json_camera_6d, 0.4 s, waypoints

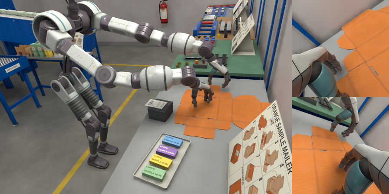R 337 30 1309, 11 85 51, 86 -34 39, 68, tips 21 14 153, 30 102 154, 5 103 155. L 485 -91 1458, -2 83 55, -94 -20 27, 68, tips 22 -14 153, 30 -103 154, 6 -103 154. Base. Camera 1565, -10 -85 -51
{"right": {"position": [0.337, 0.030, 1.309], "rotation": [-0.503, -0.392, 0.771, 0.857, -0.341, 0.386], "gripper": 0.068, "thumb": [0.021, 0.014, 0.153], "index": [0.030, 0.102, 0.154], "middle": [0.005, 0.103, 0.155]}, "left": {"position": [0.485, -0.091, 1.458], "rotation": [-0.334, 0.516, -0.789, -0.942, -0.204, 0.265], "gripper": 0.068, "thumb": [0.022, -0.014, 0.153], "index": [0.030, -0.103, 0.154], "middle": [0.006, -0.103, 0.154]}, "base": [0.000, 0.000, 0.000]}

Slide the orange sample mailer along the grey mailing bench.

{"right": {"position": [0.337, 0.030, 1.310], "rotation": [-0.502, -0.392, 0.771, 0.857, -0.343, 0.383], "gripper": 0.068, "thumb": [0.021, 0.014, 0.153], "index": [0.030, 0.102, 0.154], "middle": [0.005, 0.103, 0.155]}, "left": {"position": [0.485, -0.090, 1.459], "rotation": [-0.334, 0.518, -0.787, -0.942, -0.206, 0.264], "gripper": 0.069, "thumb": [0.022, -0.014, 0.153], "index": [0.030, -0.103, 0.154], "middle": [0.006, -0.103, 0.154]}, "base": [0.000, 0.000, 0.000]}
